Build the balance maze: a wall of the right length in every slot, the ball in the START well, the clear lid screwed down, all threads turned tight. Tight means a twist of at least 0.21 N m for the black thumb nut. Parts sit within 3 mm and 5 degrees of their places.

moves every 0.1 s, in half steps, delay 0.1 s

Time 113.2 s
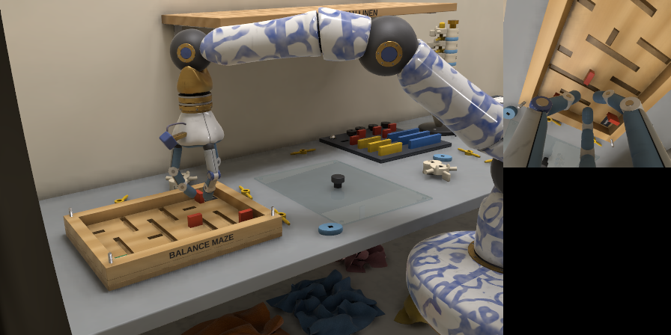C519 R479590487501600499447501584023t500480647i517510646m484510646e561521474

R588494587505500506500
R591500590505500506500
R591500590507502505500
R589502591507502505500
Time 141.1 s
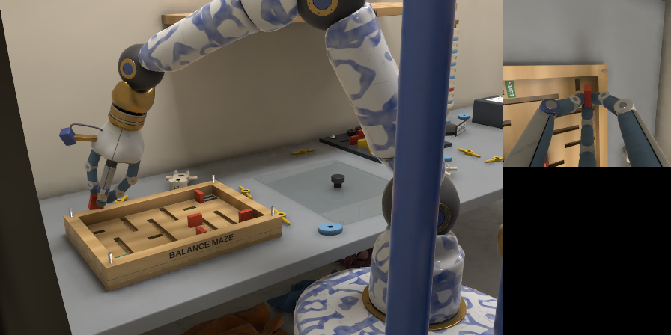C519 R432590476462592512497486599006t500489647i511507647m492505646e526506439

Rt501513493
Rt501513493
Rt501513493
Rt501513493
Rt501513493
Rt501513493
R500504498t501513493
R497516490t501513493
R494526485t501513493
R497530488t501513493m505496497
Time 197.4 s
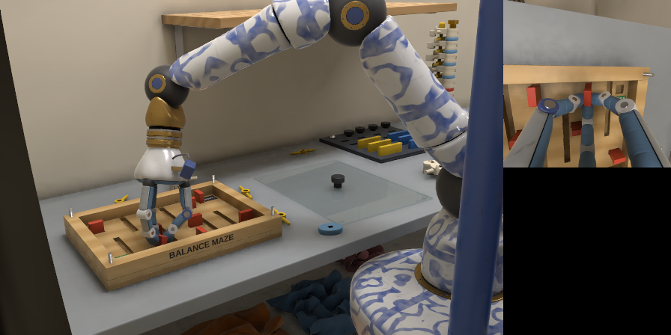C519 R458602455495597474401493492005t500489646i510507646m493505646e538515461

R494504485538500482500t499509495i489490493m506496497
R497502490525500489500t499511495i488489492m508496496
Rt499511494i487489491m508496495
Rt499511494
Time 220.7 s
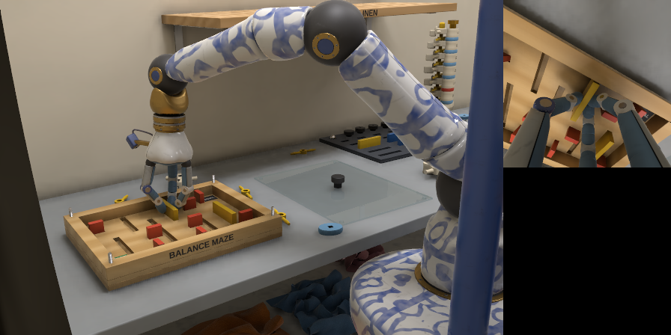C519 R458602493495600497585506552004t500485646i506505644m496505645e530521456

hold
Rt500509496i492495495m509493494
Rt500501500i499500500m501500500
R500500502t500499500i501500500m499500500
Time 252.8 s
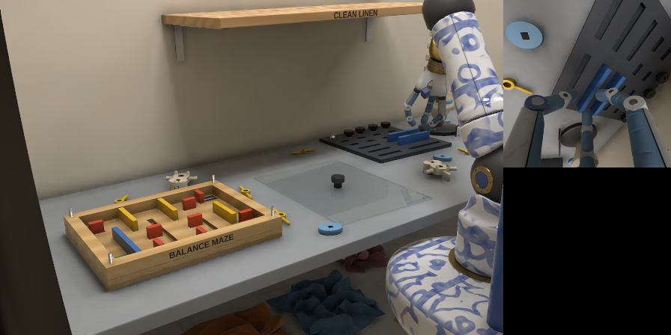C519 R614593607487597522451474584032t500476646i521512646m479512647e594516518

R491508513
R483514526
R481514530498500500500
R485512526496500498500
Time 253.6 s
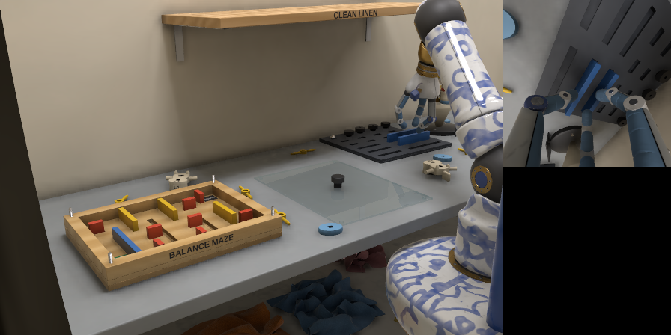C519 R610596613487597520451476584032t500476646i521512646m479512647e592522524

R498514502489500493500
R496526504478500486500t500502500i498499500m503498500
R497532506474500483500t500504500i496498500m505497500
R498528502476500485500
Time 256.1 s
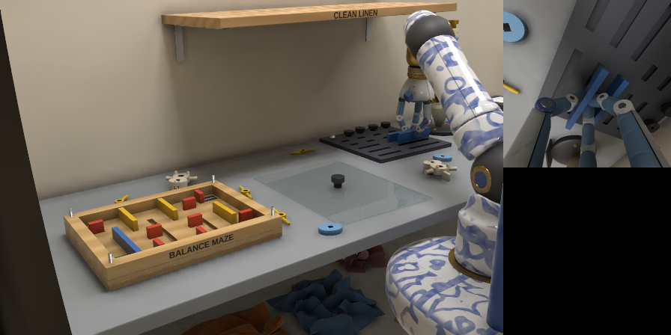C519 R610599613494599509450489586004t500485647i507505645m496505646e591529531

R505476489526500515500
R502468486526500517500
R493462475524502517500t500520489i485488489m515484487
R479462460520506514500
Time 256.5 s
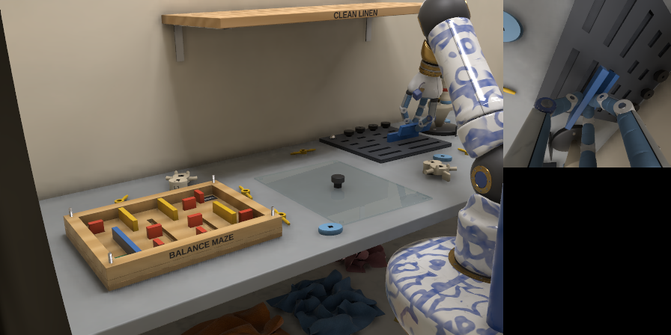C519 R610594610483595526453469583004t500485647i507505645m495505646e594516519

R453468437507514509500e487448417
R432476417495522507500e478454412
R419486406484526504500
R415492405480528500500t499520489i486488489m514484487
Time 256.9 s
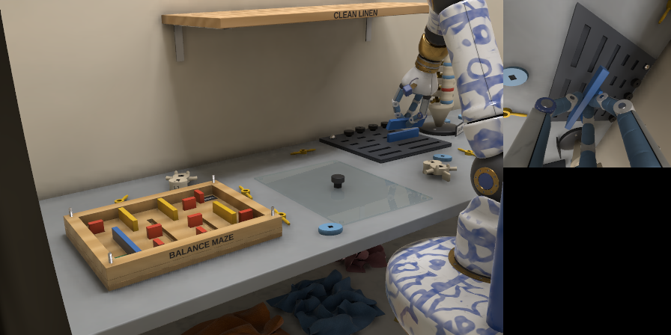C519 R596588594482594528468467589004t500485647i507505645m495505646e592506499

R411496407480530500500
R411496405480532500500
R411496405480532500500
R411498407480532500500
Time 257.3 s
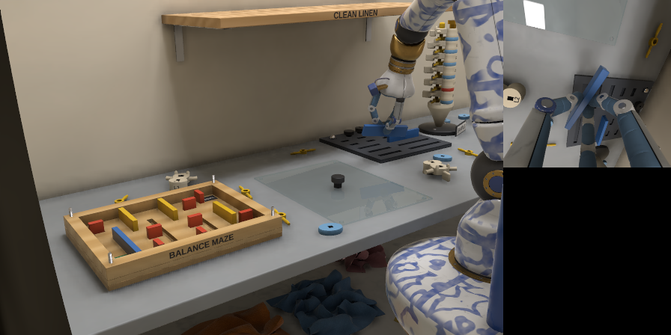C519 R577588573487597520490479597004t500485647i507505645m495505646e594501484

R409498408480534498500
R409498408482534498500t499521489i487488490m513484488
R409498408484534500500
R409498408484534500500
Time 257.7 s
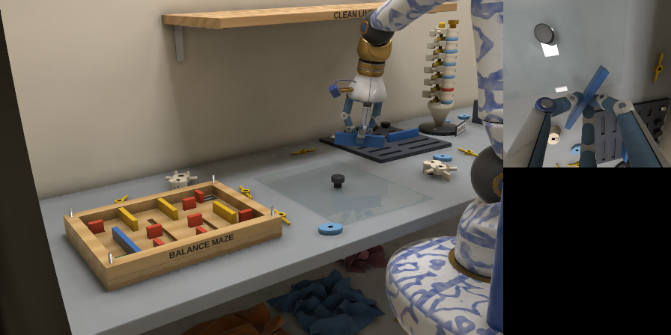C519 R554588550491599509518492598004t500485647i507505645m495505646e598499477

R407496410484534500500
R407498410486534502500t499521488
R409498410486534502500
R409498410486532502500
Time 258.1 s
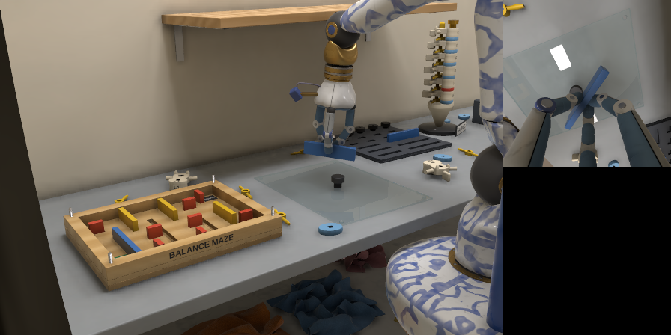C519 R534587530492600502542502591004t500485647i507505645m495505646e596499475

R407498410488532503500
R407498410488534503500
R407500410487534506500t499522488i488488491m512483489e458508483
R407502410487532508500
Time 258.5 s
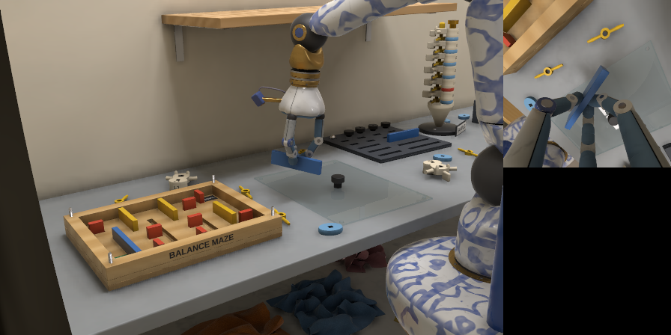C519 R517587512489599497561509579004t500485647i507505645m495505646e588500472

R409502408487532508500
R409504410485530510500t500519490i483489487m518487485
R412510413485526512500
R419516421485522512500
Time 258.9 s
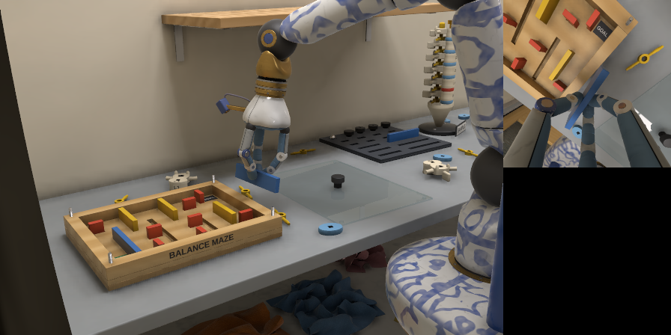C519 R497589493482598490575520563004t500485647i507505645m496505646e580503468

R430518431489518511500
R441520444491512511500
R455518455493508511500
R466514466495506509500
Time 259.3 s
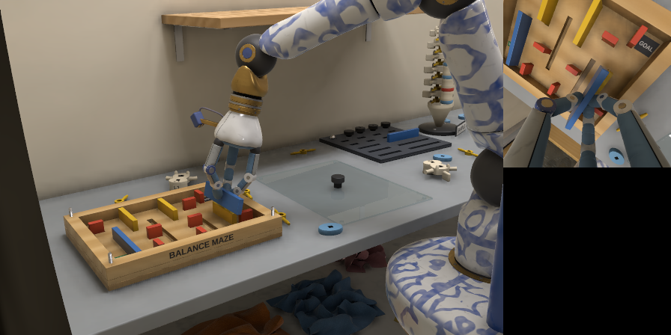C519 R484593480474595486579530553004t500485647i507505645m496505646e573505465

R480508482
hold
hold
hold
R498510502500502502500
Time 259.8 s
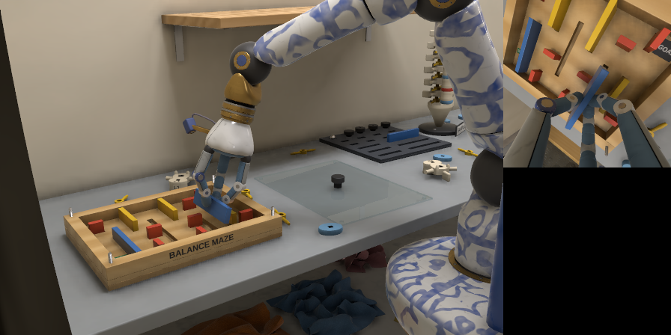C519 R481594477472595485579532552004t500485647i507505645m496505646e572506464

R495520507502502502500
R496526504
R500524502
R502516502
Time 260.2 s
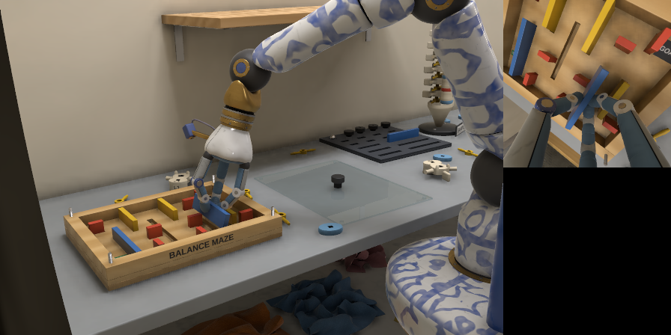C519 R480599478471595486579532552004t500485647i507505645m496505646e570507464

R500510502
R504506502
R508504501
R508502499
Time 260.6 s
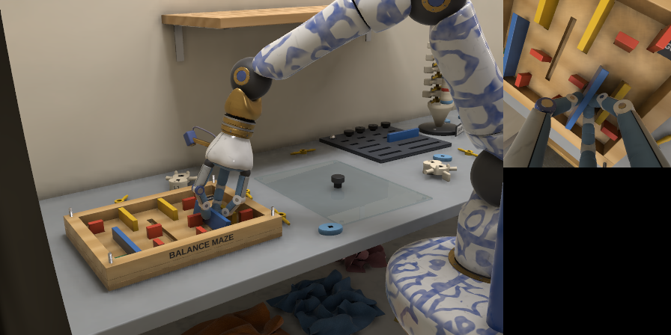C519 R481601478471595486579532552004t500485647i507505645m496505646e570507465

R504502496502500498500
R497504494507500487500e480512480
R491506495511500475500
R487510493517500468500
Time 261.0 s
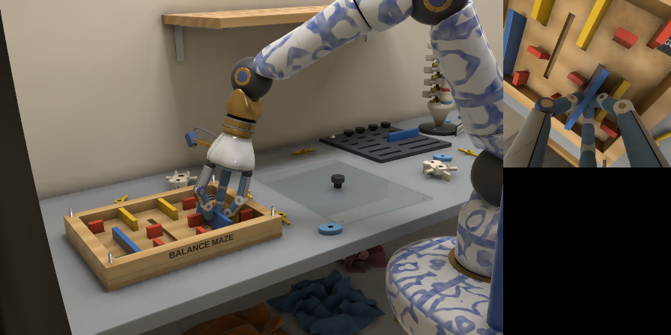C519 R481601478476597489581526552004t500485647i507505645m496505645e566509461

R487512495517502468500
R492508497512500479500
R496508500
R500508502502500498500
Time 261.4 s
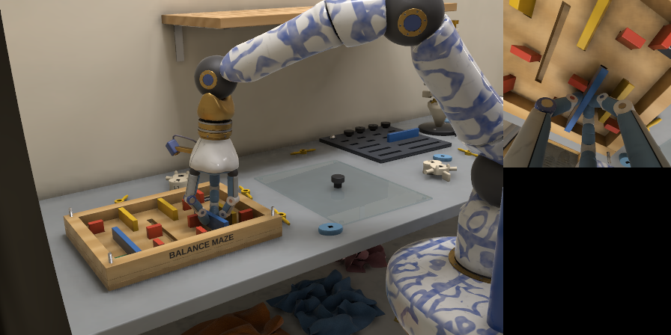C519 R480601477495600498584505554004t500485647i506505644m496505645e558515458

hold
R500506502498502504500
R509500505485502530500
R515494508474502551500
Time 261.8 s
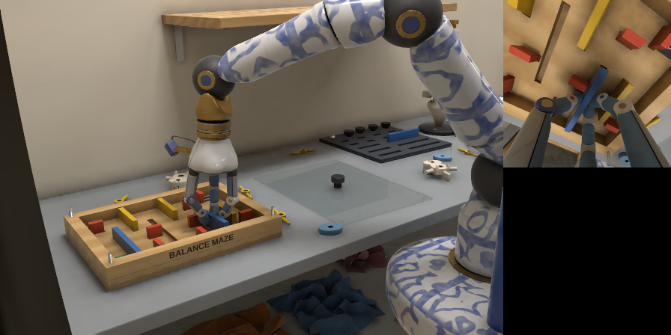C519 R480602477490599496584510553004t500485647i506506644m496506645e563511460

R513486507480504538500
R504482504
R500482500
R500482500
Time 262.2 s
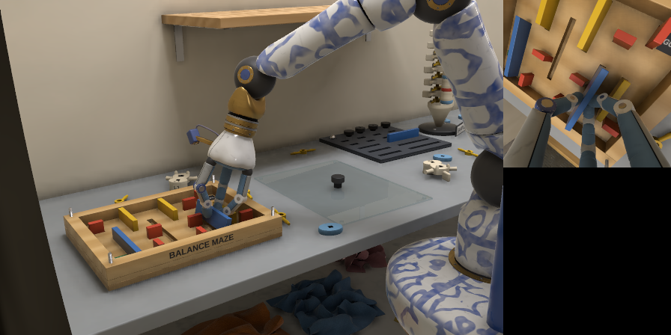C519 R481599478469594486580534549004t500485647i507506644m496506645e572506464

R500484500
R500486500
R500490500
hold
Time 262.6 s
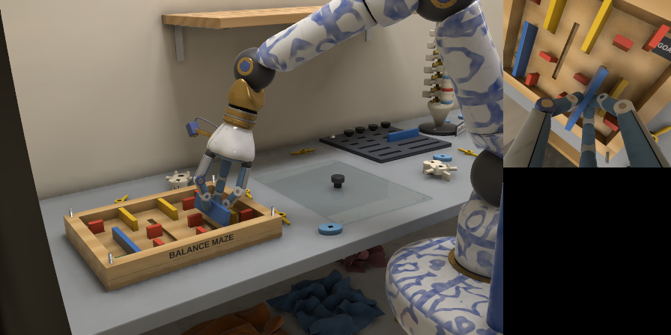C519 R481595478469594486580534549004t500485647i507506644m496506645e573506464

hold
hold
R498510500498498500500
R496520500
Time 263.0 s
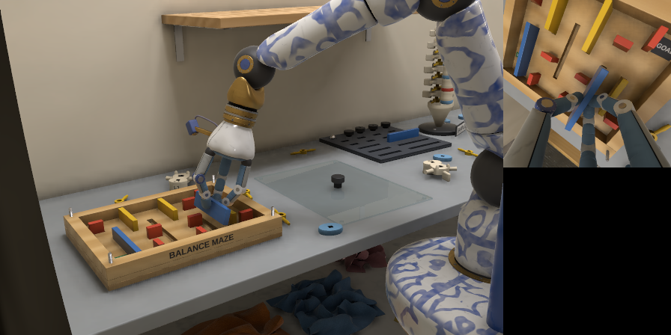C519 R481596478469594485580534549004t500485647i507506644m496506645e572506464

R498524502498498500500
R500522502
R500516500
R502512500
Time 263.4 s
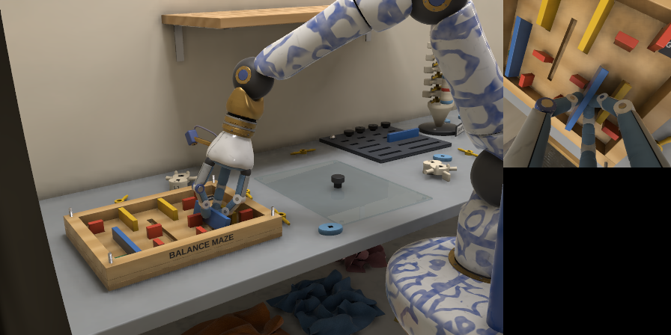C519 R480601478469594484580535550004t500485647i506506644m496506645e570507465

R504506502
R506504503
R506504499
R506504497500500498500
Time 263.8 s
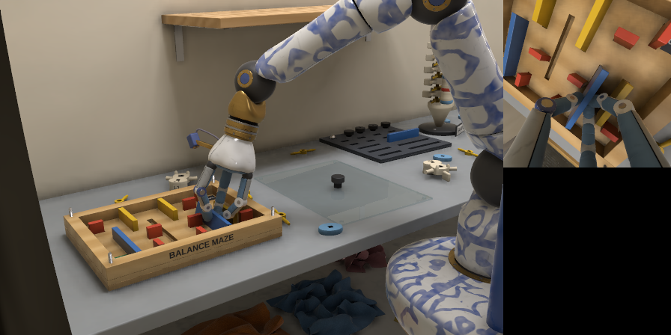C519 R481602478469594484579535550004t500485647i506505644m496505645e570507465

R502506496504500485500
R495506494511500475500
R491508495517500468500
R491508495518500466500
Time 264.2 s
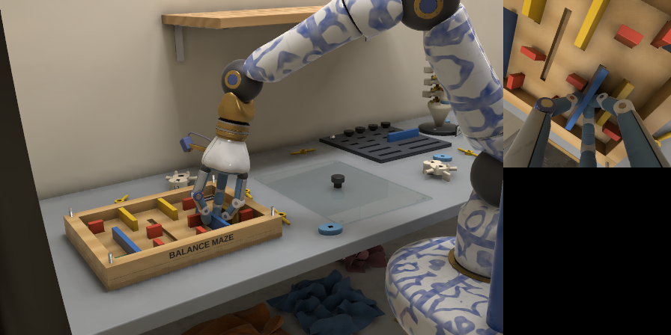C519 R480603477483598491584519551004t500485647i507505644m496505645e563511461

R494508497511500477500
hold
R502508500502500498500
hold
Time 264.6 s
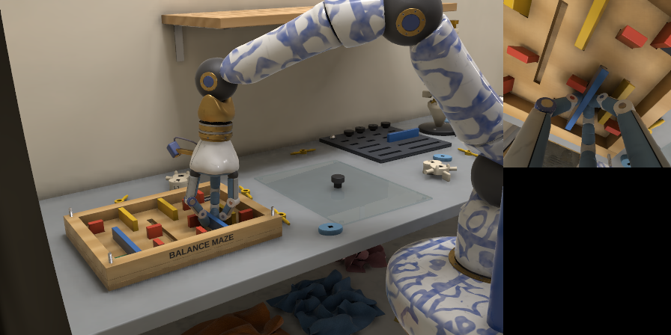C519 R480603477493600496585508552004t500485647i506505644m496505645e559514459

hold
R500506500t500515493i487492492m513490490
Rt500505498i495497498m505496497
Rt500499500i501500500m499500500
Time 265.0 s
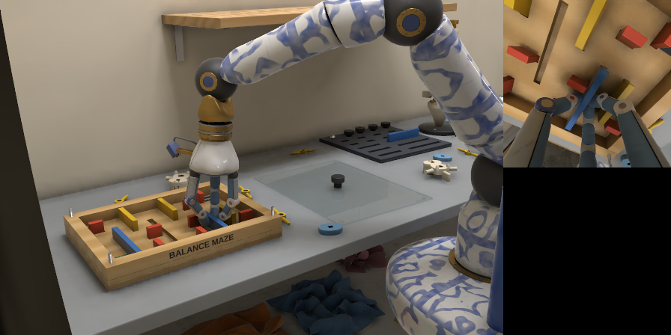C519 R480602477493600496585508552004t500485647i507505645m496506645e559514459

Rt500499500i501500500m499500500
Rt500498500i502501500m499501500
R500502500m498501500
R500500500t500495499i505503500m493504500
R500496500i506503501m488505501
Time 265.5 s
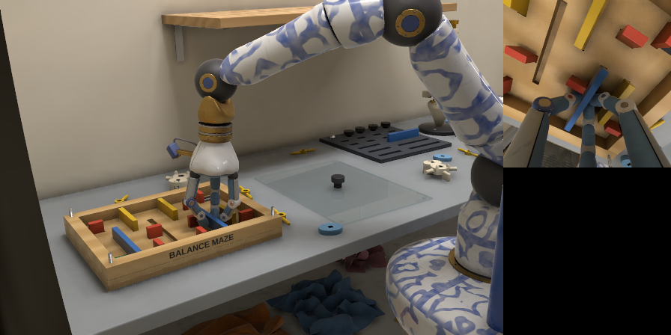C519 R480603477493600496585507552011t500481647i510507645m493507645e558514459

R500476500i506503501m487505501
R502456502t500499500i505502501m492502501
R513442513500496500500t500497500i507503501m493502501
R527438529502490498500t500498500m496501501
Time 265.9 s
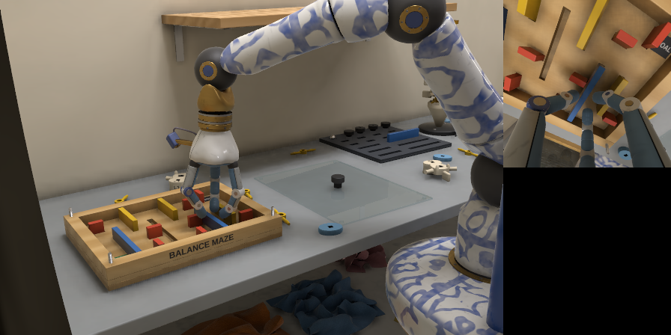C519 R481595478493600496584508553026t500477647i516510646m481511646e562512460

R551450557504484498500
R571468581506478497500m499501500
R585484591506472497500i501501500
R589494595506470497500
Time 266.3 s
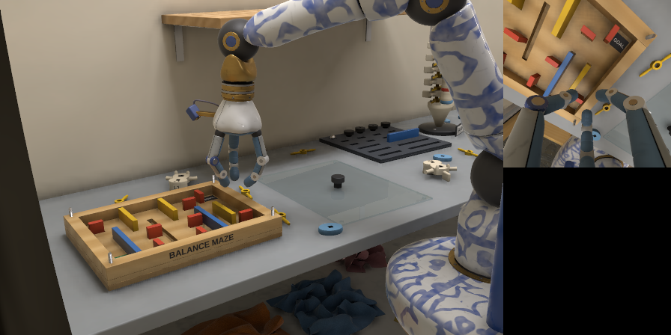C519 R495587494495600499575505566032t500476646i520512647m479512647e573506466

R589498597508472497500
R590500599508472497500
R592502598508470497500
R592504598508470499500
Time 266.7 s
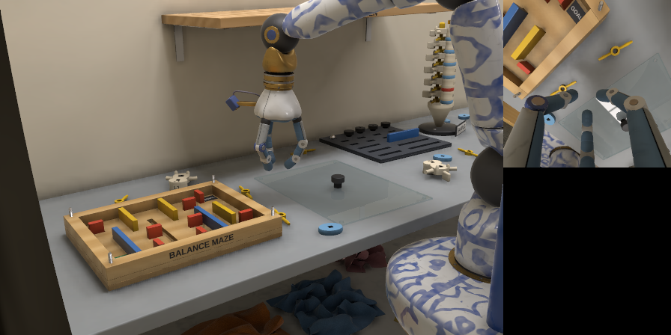C519 R518587518495600503556500583032t500476646i521512647m479512647e584501472

R591504596508472499500
R589504597510472501500
R590504599510472501500
R589504597512472501500
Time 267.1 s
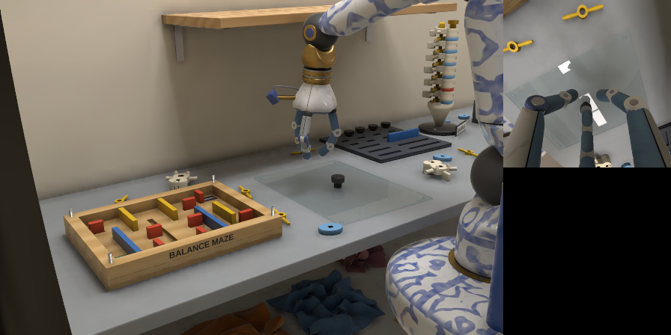C519 R536588537493599507539496592032t500476646i521512647m479512647e593500476

R589504597514472502500
R589504597516472502500
R590504599516472502500
R588504599516472502500e486504520
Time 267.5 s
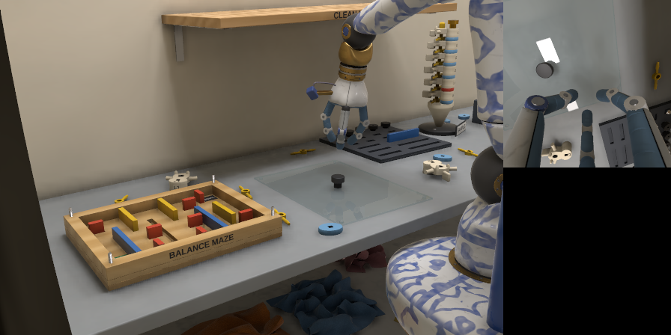C519 R555589558488598515518487597032t500476646i521513647m479512647e595500479

R588504599518472502500
R586504599520472500500
R586502603520472500500
R586504603520472502500
